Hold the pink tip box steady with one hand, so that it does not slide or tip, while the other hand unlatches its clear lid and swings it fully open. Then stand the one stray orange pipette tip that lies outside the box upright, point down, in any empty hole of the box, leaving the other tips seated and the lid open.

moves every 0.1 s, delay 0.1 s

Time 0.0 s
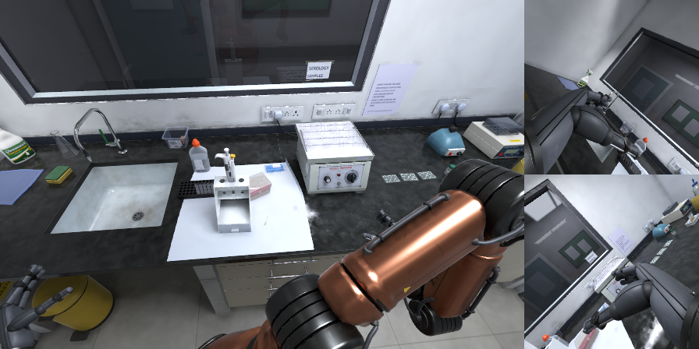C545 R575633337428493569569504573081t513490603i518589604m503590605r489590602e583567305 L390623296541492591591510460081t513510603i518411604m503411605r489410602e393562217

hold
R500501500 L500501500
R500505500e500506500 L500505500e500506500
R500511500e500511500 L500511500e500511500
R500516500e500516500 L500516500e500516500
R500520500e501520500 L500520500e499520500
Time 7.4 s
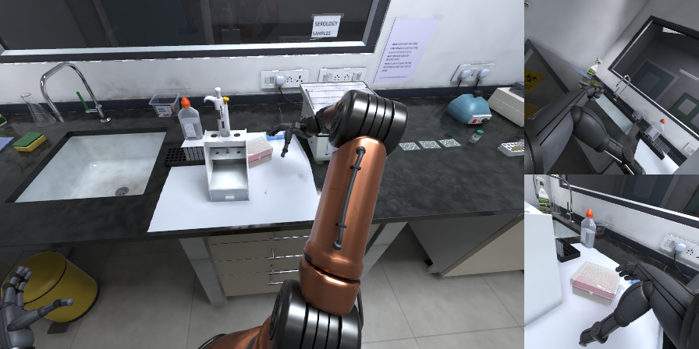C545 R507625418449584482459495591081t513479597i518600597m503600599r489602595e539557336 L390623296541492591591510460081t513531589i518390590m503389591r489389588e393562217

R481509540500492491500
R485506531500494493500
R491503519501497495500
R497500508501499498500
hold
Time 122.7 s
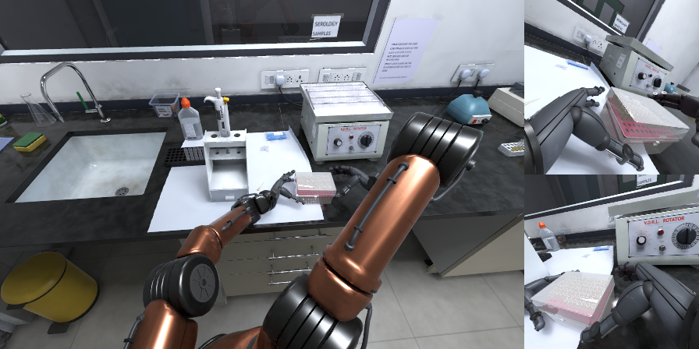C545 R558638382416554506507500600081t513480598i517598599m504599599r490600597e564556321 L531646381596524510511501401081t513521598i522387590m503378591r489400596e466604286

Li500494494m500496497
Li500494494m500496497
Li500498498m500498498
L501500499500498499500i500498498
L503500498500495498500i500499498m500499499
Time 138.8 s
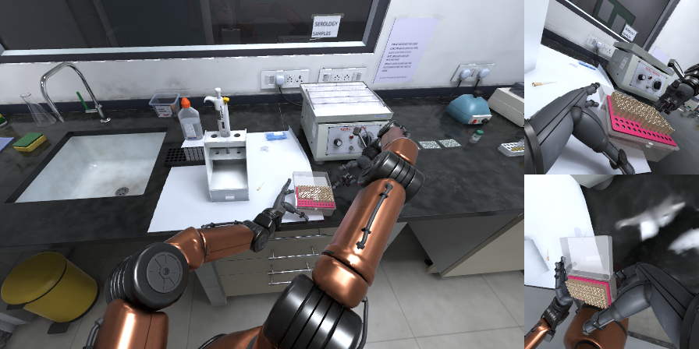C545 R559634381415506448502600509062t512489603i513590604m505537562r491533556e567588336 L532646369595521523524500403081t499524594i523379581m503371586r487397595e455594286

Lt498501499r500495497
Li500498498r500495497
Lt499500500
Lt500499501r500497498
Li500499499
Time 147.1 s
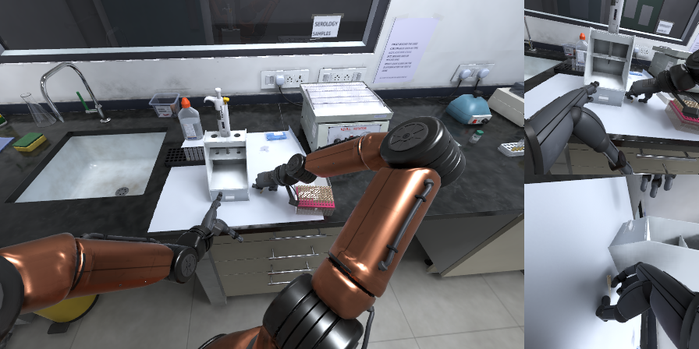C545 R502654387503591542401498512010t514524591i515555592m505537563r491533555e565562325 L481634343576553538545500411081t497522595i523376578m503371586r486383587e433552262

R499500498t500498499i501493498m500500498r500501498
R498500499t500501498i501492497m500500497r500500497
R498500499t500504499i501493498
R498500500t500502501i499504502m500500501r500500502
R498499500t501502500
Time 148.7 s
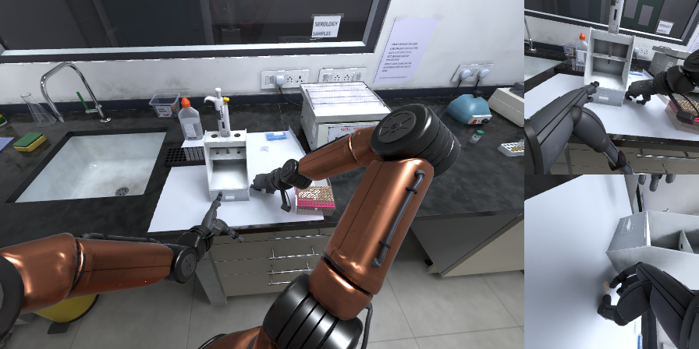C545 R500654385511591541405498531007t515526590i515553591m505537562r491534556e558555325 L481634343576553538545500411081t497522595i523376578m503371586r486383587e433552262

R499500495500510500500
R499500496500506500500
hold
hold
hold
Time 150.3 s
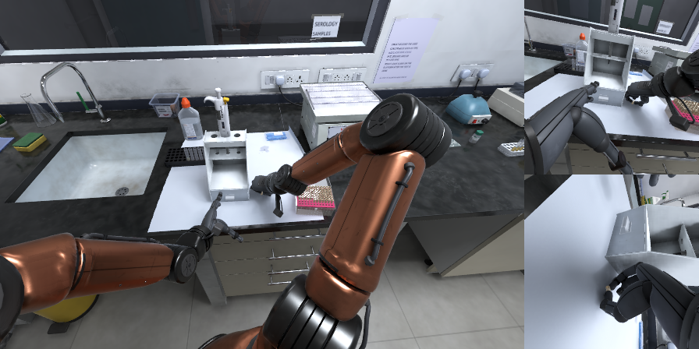C545 R500654383515591540408498540000t515532591i515549592m505537562r491534556e554552325 L481634343576553538545500411081t497522595i523376578m503371586r486383587e433552262

hold
Rm500500497
Rm500500497r500500498
Rr500500498
Rm500500497r500500498
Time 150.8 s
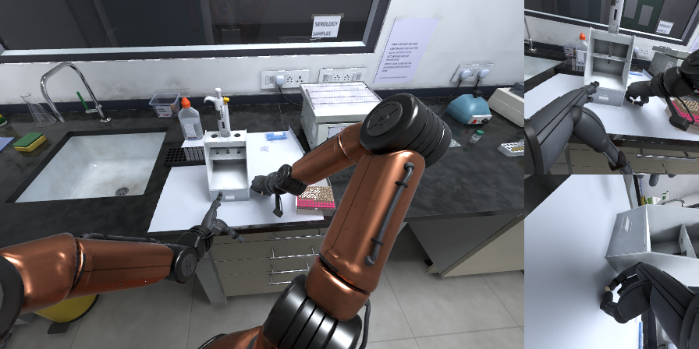C545 R500654383515591540408498540000t514532590i515548592m505537557r491534551e554552325 L481634343576553538545500411081t497522595i523376578m503371586r486383587e433552262

Rr500500498
R501500498
R501497498m500501498r500501498
R502494499
R502491500t501502499i501497499
R502489500m500500501
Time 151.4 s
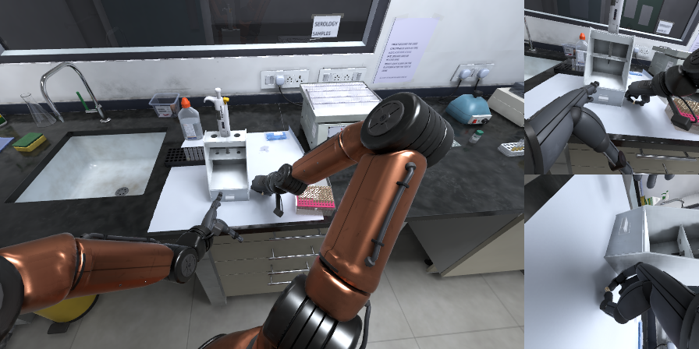C545 R500652383515591539408498540000t514531590i516547592m505537554r491535549e554551324 L481634343576553538545500411081t497522595i523376578m503371586r486383587e433552262

R504489500m500499502r500500501
R506488501
R509486501t500502499m500500502
R508487500
hold
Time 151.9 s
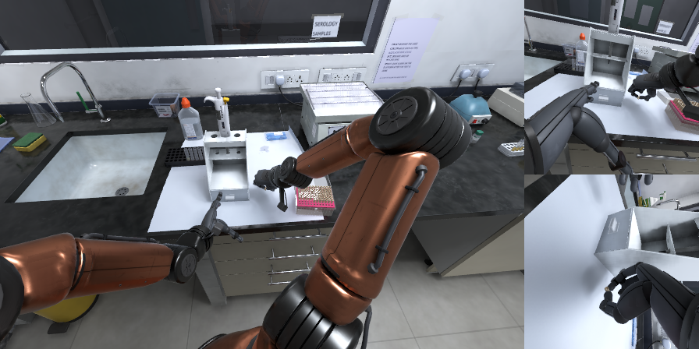C545 R503646383515591539408498540000t515531590i516547592m505537556r491535550e555547319 L481634343576553538545500411081t497522595i523376578m503371586r486383587e433552262

R501499500
hold
hold
R500499500
R500498500 L500500500
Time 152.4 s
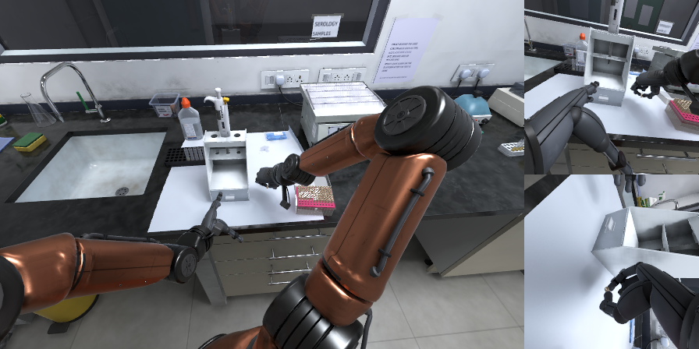C545 R504644383515591539408498540000t515531590i516547592m505537557r491535550e555546318 L481634343576553538545500411081t497522595i523376578m503371586r486383587e433552262

R500495500e499495500 Le500499503
R500493500e500493501 Le500498505
R500491500e500492501 Le499497505
R500490500e500490500 Le499498506
R500488499e500488500 Le500497507
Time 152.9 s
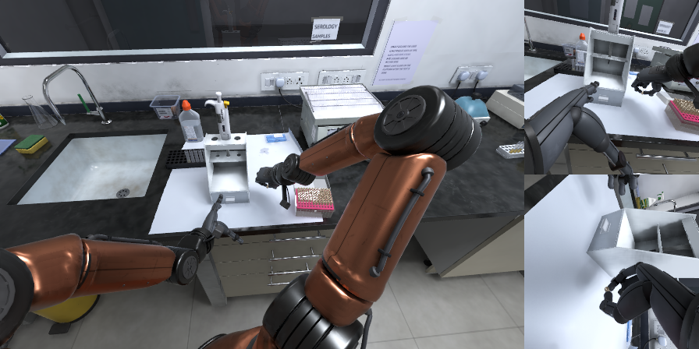C545 R504644383515591539408498540000t515531590i516547592m505537557r491535550e555547318 L481637343576553538545500411081t497522595i523376578m503371586r486383587e433554263

R500486499e500486501 Le500496508
R500484500e500484501 L500501500e499496509
R500483500e500483501 Le499496509
R500482500e500482500 Le499496509
R500481499e500481500 Le500496509
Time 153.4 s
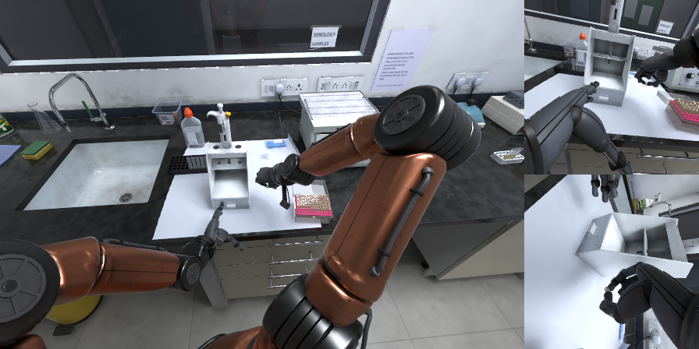C545 R504644383515591539408498540000t515531590i516547592m505537557r491535550e555546318 L481647343576553538545500411081t497522595i523376578m503371586r486383587e433561269

R500479500e500480500 Le500496509
R500478500e500479499 Le499496509
R500478500e500479499 Le499497509
R500478499e500479499 Le499497508
R500478500e500479499 Le500497508
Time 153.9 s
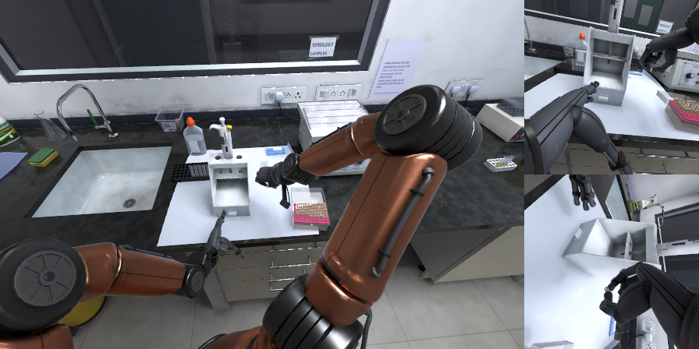C545 R504644383515591539408498540000t515531590i516547592m505537557r491535550e555547317 L481657343576553538545500411081t497522595i523376578m503371586r486383587e432570273

R500478500e500479499 Le500497507
R500478500e500479499 Le500497507
R500479499e500479499 L500499499e500497506
R500479499e500480500 Le500497506
R500480500e500480501 Le501498506
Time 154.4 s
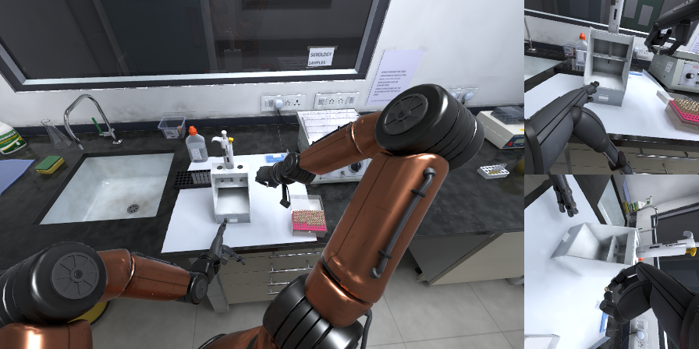C545 R504643383515591539408498540000t515531590i516547592m505537557r491535550e555546317 L481668343576553538545500411081t497522595i523376578m503371586r486383587e432579277

R500482500e500481502 Le501498505
R500483500e501482502 Le501499505
R500484500e501483503 Le501499504
R500486500e501485502 Le501499503
R500488500e500488500 L500499500e501499502
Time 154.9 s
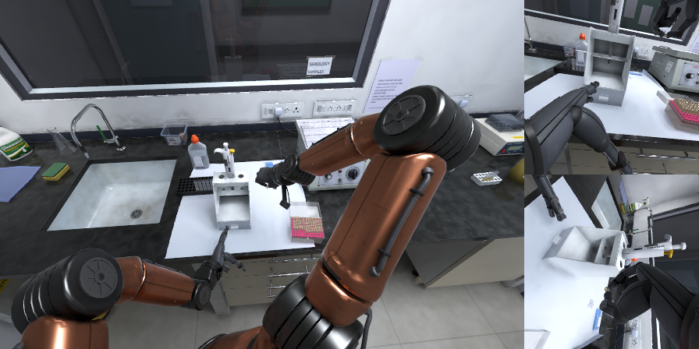C545 R504645383515591540408498540000t515531590i516547592m505537557r491535550e555546318 L481680343576553538545500411081t497522595i523376578m503371586r486383587e433590280

R500490499e500490499 Le501499501
R500491499e500492499 Le500499501
R500493500e500494500
R500495500e500496500
hold
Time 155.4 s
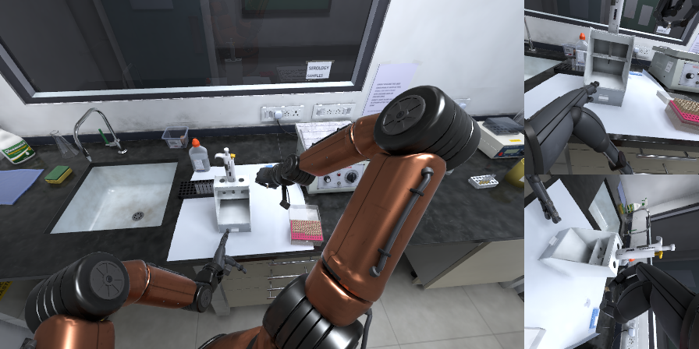C545 R504645383515591540408498540000t515531590i516547592m505537557r491535550e555546318 L481684343576553538545500411081t497522595i523376578m503371586r486383587e433594280

hold
hold
R503503498500506506500
R506506496501511511500
R508507495501513513500
R508507494501513514500
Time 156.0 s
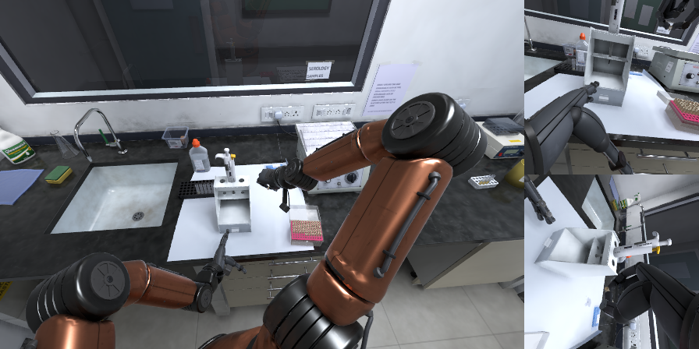C545 R505646382511592539412490547000t515531590i516547592m505537557r491535550e561549317 L481684343576553538545500411081t497522595i523376578m503371586r486383587e433594280

R507507494501513514500
R506507495501513513500
R507508495501513513500
R507508495501513513500
R507508494500513513500
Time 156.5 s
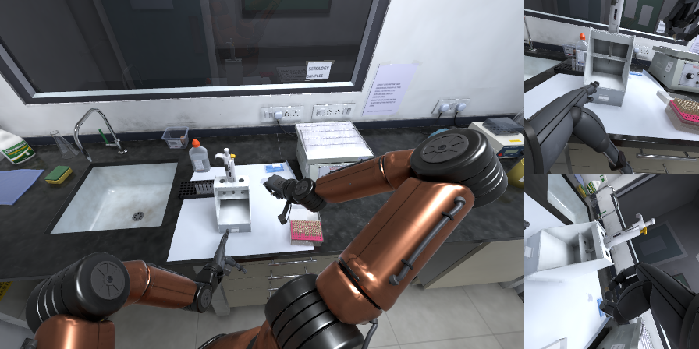C545 R509651379495592539435467568000t515531590i516547592m505537557r491535550e578566314 L481684343576553538545500411081t497522595i523376578m503371586r486383587e433594280

R507508494500513513500
R507508494501513514500e522536489
R507508495501513514500e521538488
R506508495501513513500e518537488
R506508494500513513500e515536487
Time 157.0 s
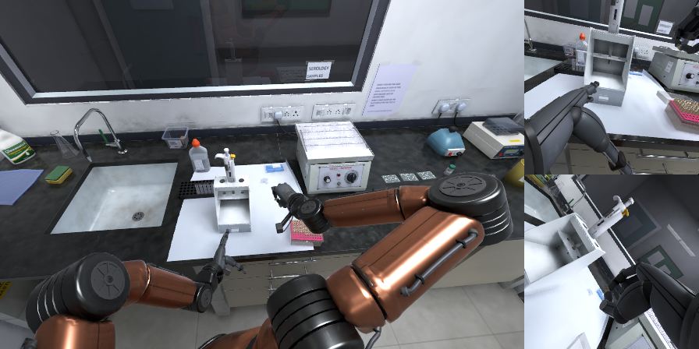C545 R513656376481588543464453581000t515531590i516547592m505537557r491535550e589585308 L481684343576553538545500411081t497522595i523376578m503371586r486383587e433594280

R507508494500513513500
R507508494501513513500
R506508494501513513500
R506508495501513513500e503523495
R506509495500513513500e499514501
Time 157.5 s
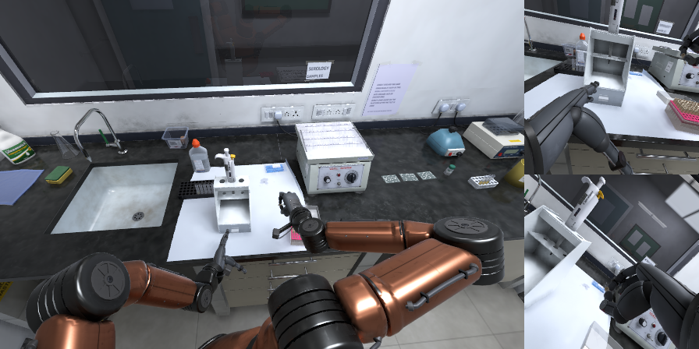C545 R516660373471582550498448585000t515531590i516547592m505537557r491535550e594603301 L481684343576553538545500411081t497522595i523376578m503371586r486383587e433594280

R506508494500513513500e498511503
R506508494501513513500e498510505
R507509494501513513500e496512506
R507508494500514513500e496511507
R506508494500513513500e495509509
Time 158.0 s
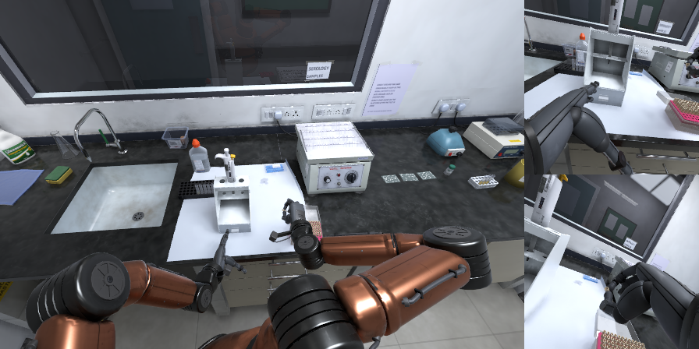C545 R520665371465573558533451581000t515531590i516547592m505537557r491535550e593609304 L481684343576553538545500411081t497523595i523376578m503371586r486383587e433594280

R506509494500513513500e495510509
R506509495501513513500e494510511
R506508495501513513500e493509512
R506508494500513513500e492508512
R505509494500513514500e494513507
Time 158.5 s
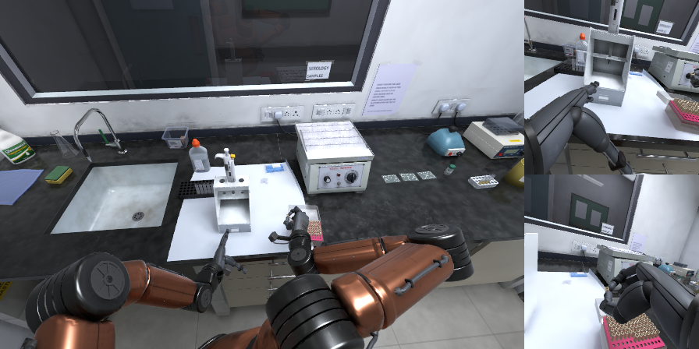C545 R523669368463563568563463568000t515531590i516547592m505537557r491535550e589613309 L481684343576553538545500411081t497523595i523376578m503371586r486383587e433593280

R505508494501513513500e497520499
R506509494500514513500
R507508494500514513500
R506508495501513513500
R505508495501513513500
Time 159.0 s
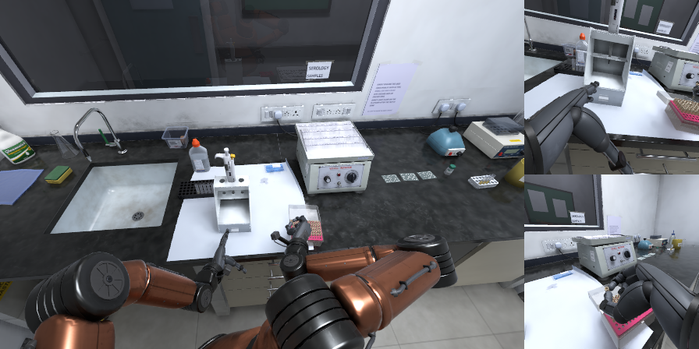C545 R526673365467554577585482549000t515531590i516547592m505537557r491535550e588626305 L481684343576553538545500411081t497523595i523376578m503371586r486383587e433593280

R505508494501513513500
R506508494501513513500
R506508495500513514500
R505508495500512513500
R503505496500508507500
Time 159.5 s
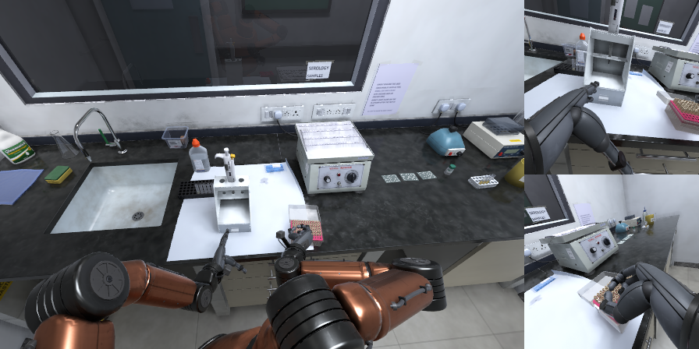C545 R529677363473546585596503528000t515531590i516547592m505537557r491535550e587636299 L481684343576553538545500411081t497523595i523376578m503371586r486383587e433593280

R501501499500503502500
hold
hold
R501502500501500499500
R502505501501500497500
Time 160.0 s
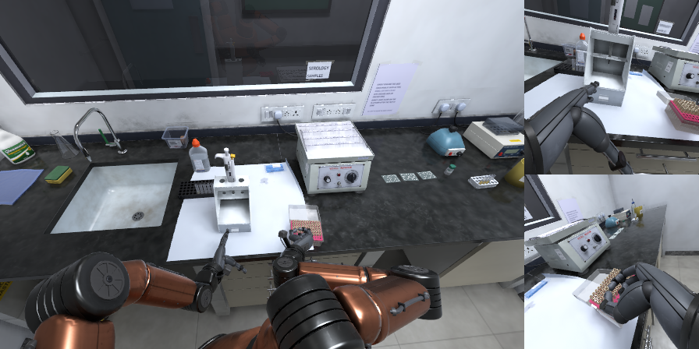C545 R530679362477544587597509521000t515531590i516547592m505537557r491535550e586639297 L481684343576553538545500411081t497523595i523376578m503371586r486383587e433593280

R501507501e498504498
R500507501
R501504500
R500501499
hold
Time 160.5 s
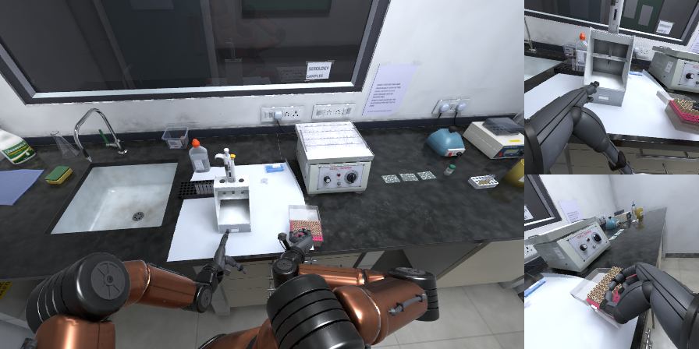C545 R531682363478544587597507522000t515531590i516547592m505537557r491535550e585641297 L481684343576553538545500411081t497523595i523376578m503371586r486383587e433594280

hold
R500502500
R500505500
R500508499
R500509499
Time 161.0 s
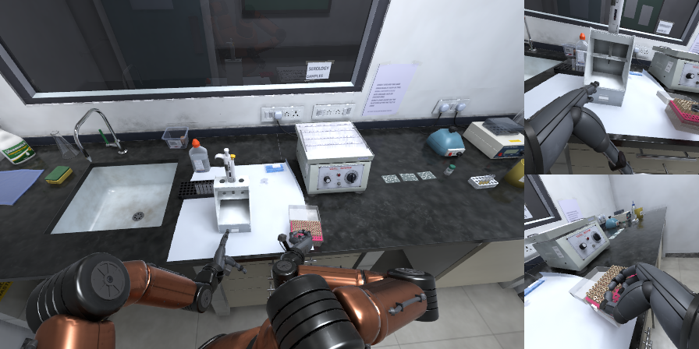C545 R531684362478544587597507521000t515531590i516547592m505537557r491535550e585641297 L481684343576553538545500411081t497523595i523376578m503371586r486383587e433594280

R500509500
R500508500
R500507500
R500506500
R500505500
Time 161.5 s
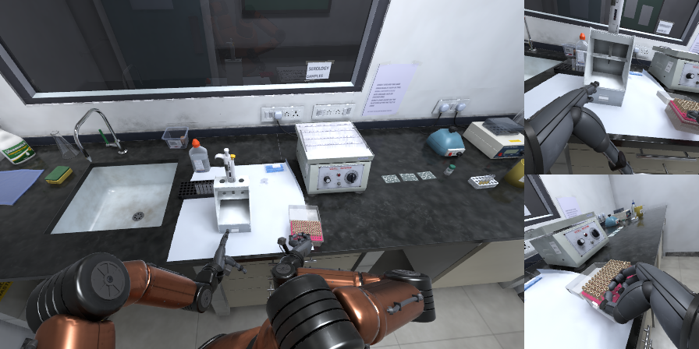C545 R531689362478544587597507522000t515531590i516547592m505537557r491535550e584643297 L481684343576553538545500411081t497523595i523376578m503371586r486383587e433594280

hold
R500501499
hold
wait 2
Rt501501500i500499500
Rt499500500i500499500
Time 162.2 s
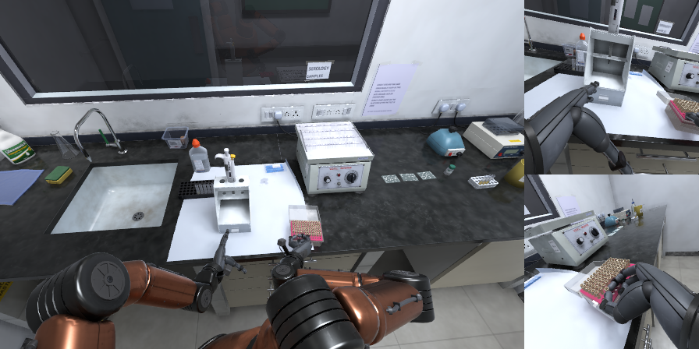C545 R531690362478544587597507521000t515531590i516547592m505537557r491535550e584644297 L481684343576553538545500411081t497523595i523376578m503371586r486383587e433594280

Rt500498500i500502500
Rt500495500i500505500
hold
Rt500497500i499505500m500500502r500499502
Rm500499504r500499504
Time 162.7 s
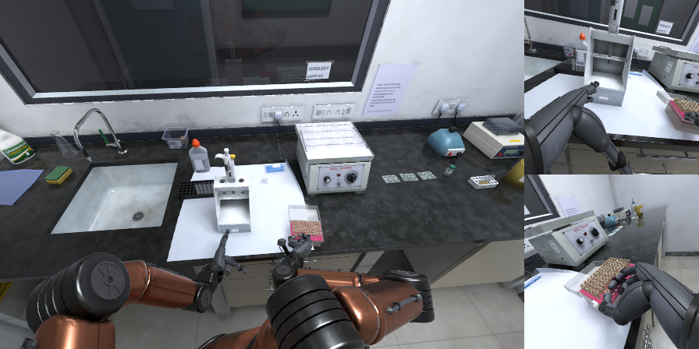C545 R531690362478544587597507521005t515527590i516551592m505537557r491535550e584643297 L481684343576553538545500411081t497523595i523376578m503371586r486383587e433594280

Rm500499504r500499504
Rm500500503r500500503
Rm500500502r500500502
hold
hold
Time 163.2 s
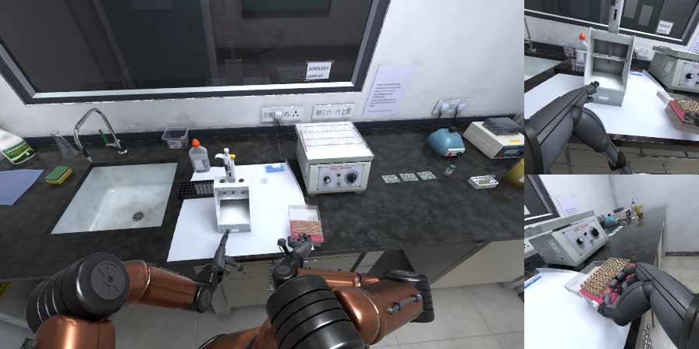C545 R531690362478544587597507521006t514526590i515553592m505537562r491534555e584643297 L481684343576553538545500411081t497523595i523376578m503371586r486383587e433594280

R500495499
R500490497500499499500
R501483495499496498500
R503479496497493496500
R505485499495490493500e513468508
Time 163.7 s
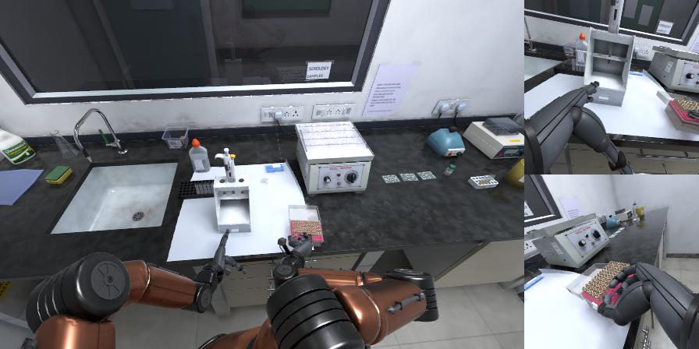C545 R531684361475546585597505526006t514526590i515553592m505536562r491534555e587637297 L481684343576553538545500411081t497523595i523376578m503371586r486383587e433594280

R506494502494487492500e511459517
R507497504494486491500e508453522
R507497504493486491500e503451524
R506497504493486492500e499451523
R506497504493486492500e494453522
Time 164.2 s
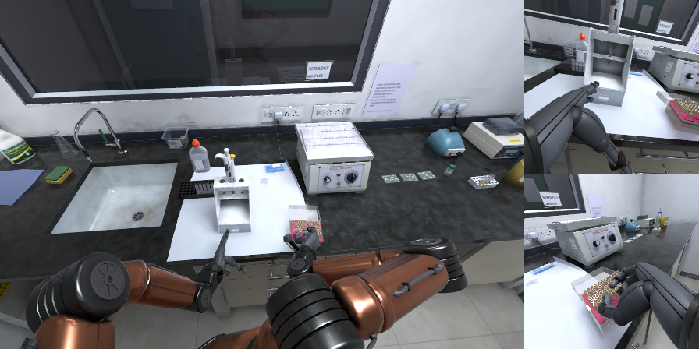C545 R534681362464560572587494549006t514526590i515553592m505536562r491534555e590612308 L481684343576553538545500411081t497523595i523376578m503371586r486383587e433593280

R506497504493487491500e491454521
R506497504494486491500e489457518
R506497505494486491500e490460513
R506497505493487491500
R506497504493486491500
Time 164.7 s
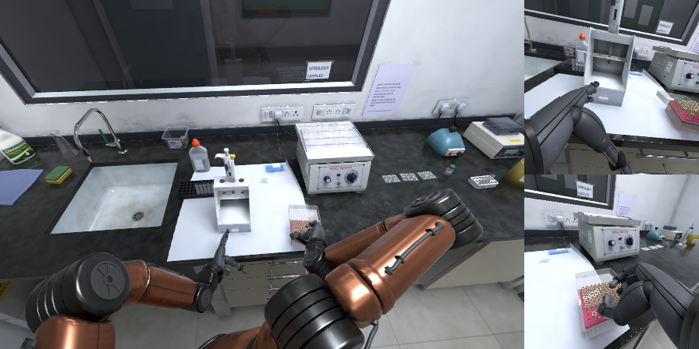C545 R537680364459574553570488571006t514526590i515553592m505536562r491534555e585590317 L481684343576553538545500411081t497523595i523376578m503371586r486383587e433594280

R505497504493486491500
R505497504493486491500
R505497505494486492500
R506497505494486492500
R506497504493486491500
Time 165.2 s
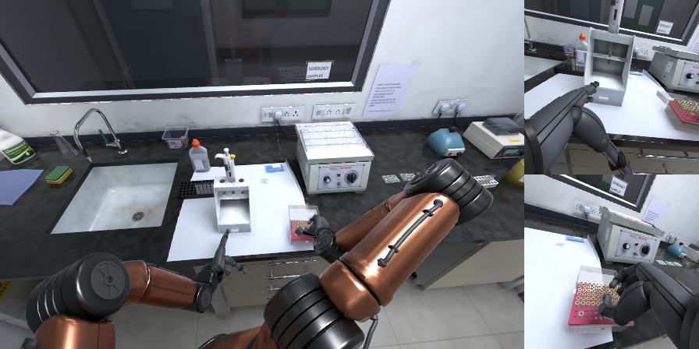C545 R540679366461586532546488588006t514526590i515553592m505536562r491534555e579575318 L481684343576553538545500411081t497523595i523376578m503371586r486383587e433594280

R505497504493486491500
R504497505494487491500
R504497505494487491500
R505498504493486492500
R505498504493486492500
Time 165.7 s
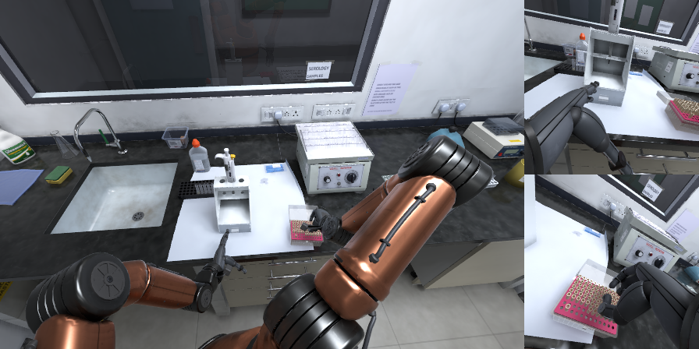C545 R543678368470594514523493597006t514526590i515553592m505536562r491534555e573566320 L481684343576553538545500411081t497523595i523376578m503371586r486383587e433594280

R505497504494487492500
R502498503496492495500
hold
hold
hold
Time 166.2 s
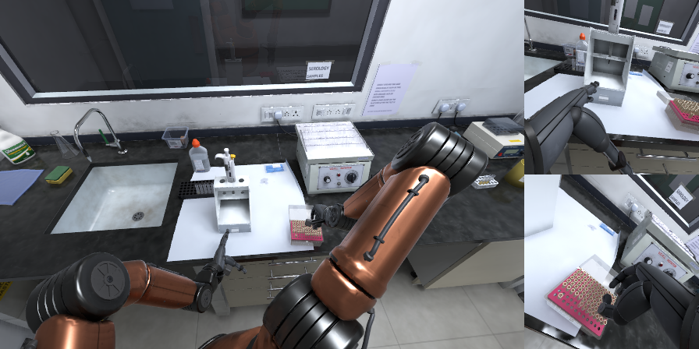C545 R545678369479598501505500600006t514526590i515553592m505536562r491534555e569562321 L481684343576553538545500411081t497523595i523376578m503371586r486383587e433594280

Rt500498502i499502501m500500501
Rt500488509i498515505m499504510r500500505
Rt500468513i499536506m498522529r499508525
Rt499453503i500547499m498555532r498540541
Rt497455491i502537494m499567518r498564532
Rt497471486i504524491m500551502r499565511
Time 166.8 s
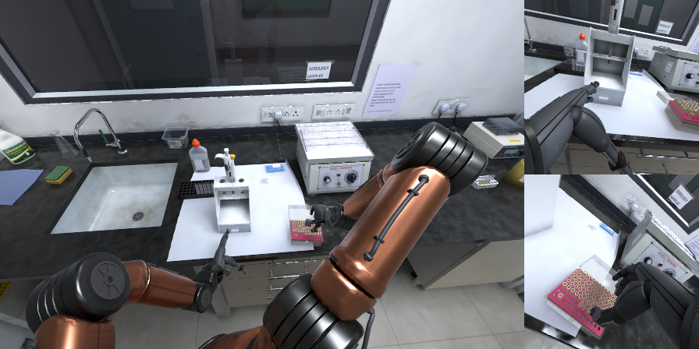C545 R545678369479598501505500600079t514490602i514594597m503569596r490551590e569562321 L481684343576553538545500411081t497523595i523376578m503371586r486383587e433594280

Rt499486490
Rm500511496
Rt501498497r500510494
R500504500t501506505i501488509m500491508r500497503
R499512500t500512509r500497503
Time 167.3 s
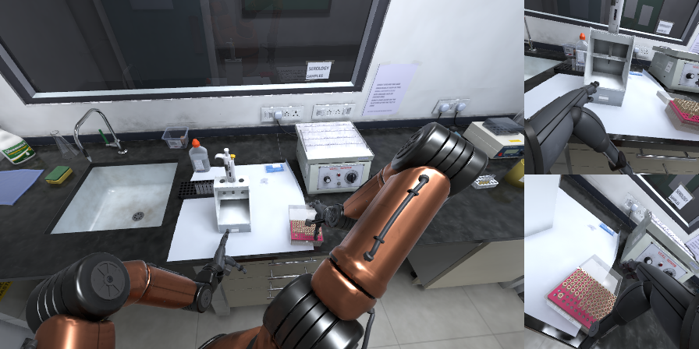C545 R545678369479598501505500600081t513469589i517610590m503610592r489608590e570563321 L481684343576553538545500411081t497523595i523376578m503371586r486383587e433594280

R499517501i500491507m500491506r500490507
R499518501r500494504
R499516501t500498499i500498501
R499514500t500494496m500499501r500498501
R499511500t500499499r500499501
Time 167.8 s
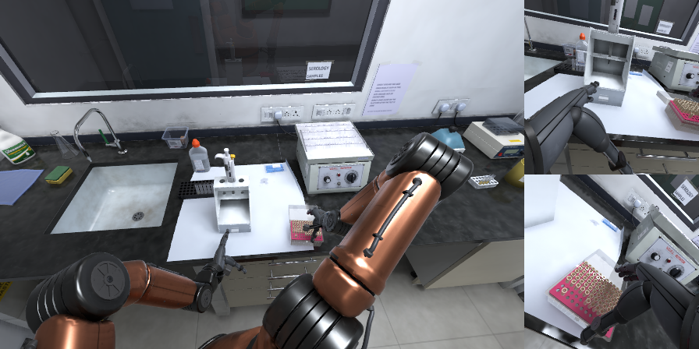C545 R544687370479598501505500600081t513479597i518598599m503599599r489599597e571571325 L481684343576553538545500411081t497523595i523376578m503371586r486383587e433594280

R500507501t500503501
R500504500e503506500
Rt500503502e502503499
R500500500i500498501m500498500
Rt500499500i500500501m500499500
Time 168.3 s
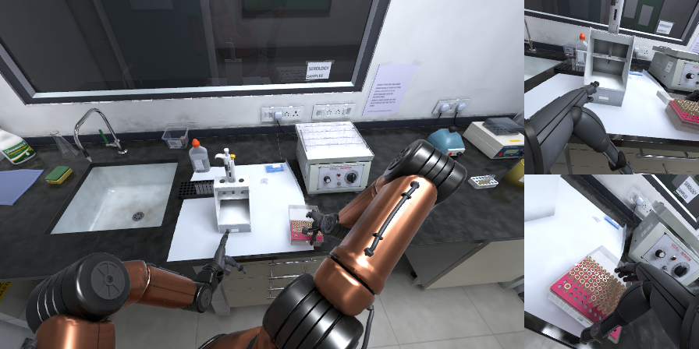C545 R544690370479598501505500600081t513481598i518597599m503598600r489598598e572574326 L481684343576553538545500411081t497523595i523376578m503371586r486383587e433594280

Rt500501500i499500500
R500502500t500502501i500496502m500497503r500495503
R500507499t500511506i500486506m500489505r500488504
R500508499i500488505m500489504r500488504
R500504500t500510504i500490503m500488502r500489502
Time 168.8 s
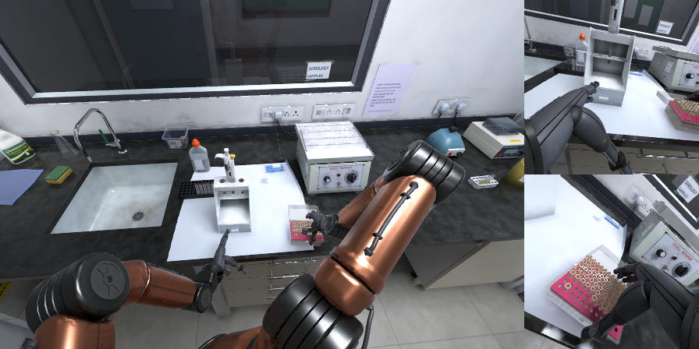C545 R544692370479598501505500600081t513486601i518590603m503591604r489590601e573576327 L481684343576553538545500411081t497523595i523376578m503371586r486383587e433593280

R500502500t500502501i500502499m500503500r500498501
R500502499500499500500t500508502i500501499m500504499
Rt499513504i500499501m500503500r500501500
Rt499514503i500495502m500499500r500498500
Rm500497501r500497501
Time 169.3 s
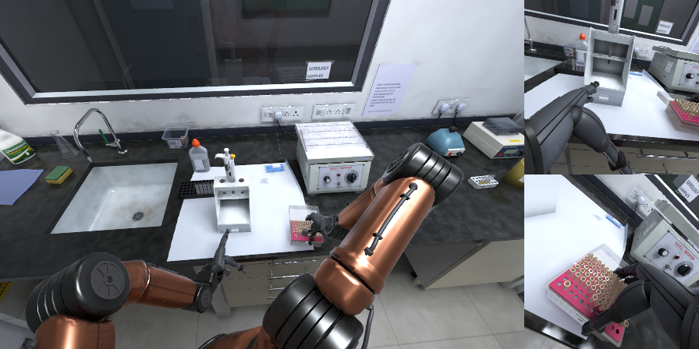C545 R544693370479598501504500600081t513488603i518590603m503590604r489588602e573576327 L481684343576553538545500411081t497523595i523376578m503371586r486383587e433594280

Rt498511503i500492503r501496501
Rr501495501
Rr501496501
Rm500499500r500497501
hold
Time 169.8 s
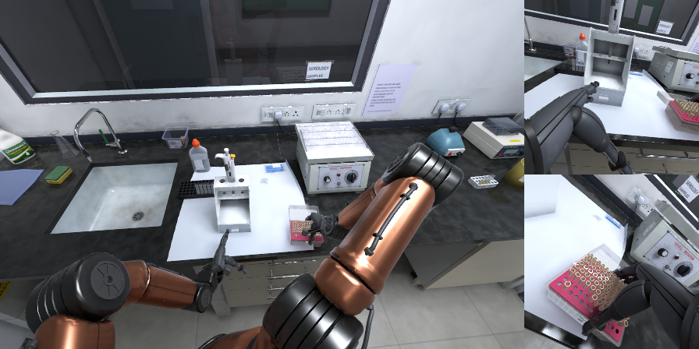C545 R544692370479598501504500600081t513487603i518589604m503588605r490587602e573576327 L481684343576553538545500411081t497523595i523376578m503371586r486383587e433594280

hold
R500499499
R500497499
R499494500
R499492500
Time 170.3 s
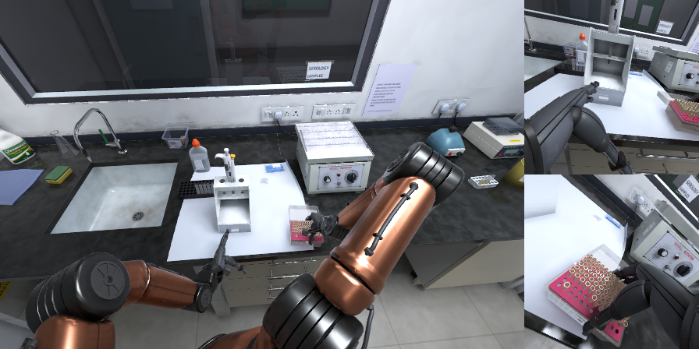C545 R544692370479598501504500600081t513488603i518589604m503588605r489587602e573576326 L481684343576553538545500411081t497523595i523376578m503371586r486383587e433593280

R500492500
R501492500
R500494500i499495501r501498501
hold
hold
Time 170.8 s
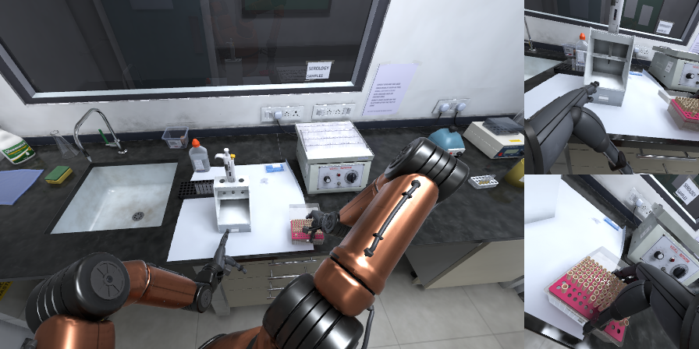C545 R544688370479598501504500600081t512488603i518588605m503588605r490588602e572572325 L481684343576553538545500411081t497523595i523376578m503371586r486383587e433593280

hold
R496499504500499502500
R492498509500498504500t501512503i500497501r500499500
R490497512499497505500
R488497516499497506500
